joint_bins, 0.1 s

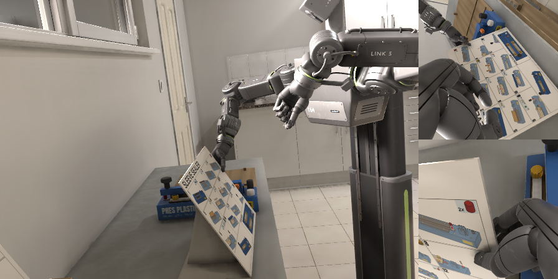R joints 70 73 -98 129 37 -37 141, 450 -167 176, 17 83 -54, 74 -47 -49, 0, tips 13 32 104, 20 44 105, 3 43 105, -8 36 47, -18 35 42. L joints 124 76 -112 112 122 -64 -92, 471 269 367, 57 -2 -82, 34 92 21, 0, tips 15 -30 91, 16 -49 92, 6 -37 62, -8 -34 56, -18 -33 50. Torso joints 789. Base. Camera 1009 1031 535, -40 -90 -18, -90 42 -13

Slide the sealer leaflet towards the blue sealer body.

128 128 128 128 128 128 128 0 128 126 129 128 129 128 128 130 128 128 128 128 128 128 128 128 128 128 128 128 128 128 59 128 132 128 128 124 128 128 128 128 128 128 128 128 128 128 128 128 128 128
